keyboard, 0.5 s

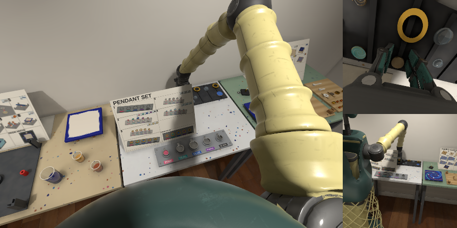R 73 787 761, 1 100 -1, 96 0 29, 41. Base. Head -16 51. Camera 1637, 0 78 63, 100 0 0

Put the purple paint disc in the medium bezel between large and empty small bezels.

> x11
